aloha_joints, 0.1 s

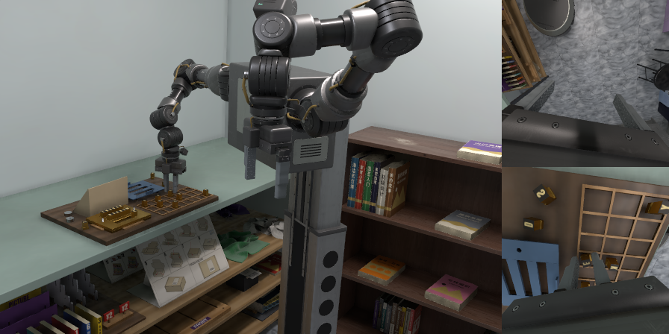R joints 79 92 -123 128 -53 -25 73, 213 -498 47, 0 0 -100, -70 72 0, 25. L joints -9 130 13 113 -74 36 126, 383 504 420, 0 0 -100, 0 100 0, 110. Torso joints 840. Base. Camera 888 1362 762, -46 -84 -30, -88 47 4
[-0.156, 2.264, 0.229, 1.967, -1.289, 0.631, 2.198, 1.00, 1.376, 1.609, -2.142, 2.235, -0.920, -0.435, 1.272, 0.22, 0.840, 0.000, 0.000, 0.000]

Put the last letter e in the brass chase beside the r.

[-0.156, 2.264, 0.229, 1.967, -1.289, 0.631, 2.198, 1.00, 1.376, 1.609, -2.143, 2.235, -0.920, -0.434, 1.272, 0.01, 0.840, 0.000, 0.000, 0.000]
